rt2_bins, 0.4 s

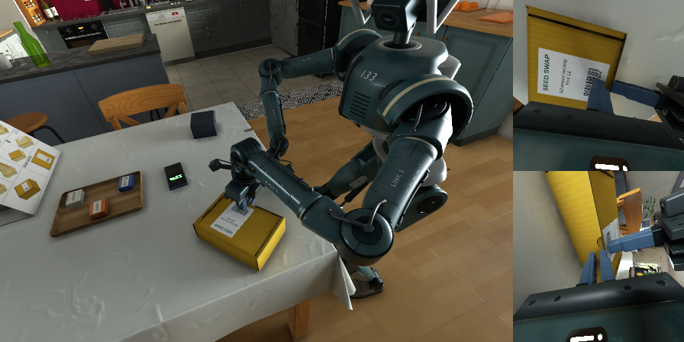R 468 178 817, 52 77 -37, 20 31 93, 8. L 488 214 836, 18 -11 -98, -56 -83 -1, 0. Base. Camera 407 706 1392, 4 -75 -66, -100 3 -9

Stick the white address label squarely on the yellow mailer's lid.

0 134 98 145 128 128 130 200 109 138 157 128 128 128 220 128 128 128
